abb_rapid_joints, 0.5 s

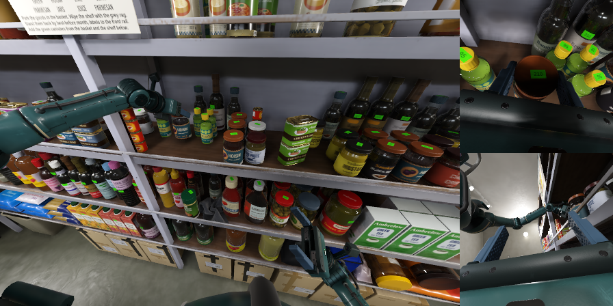R joints -1 24 -24 87 -13 81 -122, 358 -116 1046, 12 66 75, 99 -17 -1, 100. L joints 99 57 -92 87 72 -44 -152, 670 319 1210, 81 -15 -57, -17 -98 1, 63. Torso joints 492. Base. Head 10 35. Camera 117 16 1437, 81 14 -57, 17 -98 0
T_ROB_R: MoveAbsJ [-1.4,23.9,-23.7,86.7,-13.5,81.0,-121.6], vmax, fine, tool0;
T_ROB_R: g_MoveTo 100.0;
T_ROB_L: MoveAbsJ [99.3,57.4,-92.1,86.6,72.4,-44.3,-151.7], vmax, fine, tool0;
T_ROB_L: g_MoveTo 63.2;
Set_torso [491.9];
Set_base [0.0,0.0,0.0];
Set_head [10.0,35.0];

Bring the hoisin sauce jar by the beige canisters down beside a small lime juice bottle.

T_ROB_R: MoveAbsJ [-1.4,23.9,-23.7,86.8,-13.5,81.0,-121.6], vmax, fine, tool0;
T_ROB_L: MoveAbsJ [99.5,57.3,-92.0,86.6,72.4,-44.6,-151.6], vmax, fine, tool0;
T_ROB_L: g_MoveTo 53.7;
Set_base [0.0,-0.2,0.0];
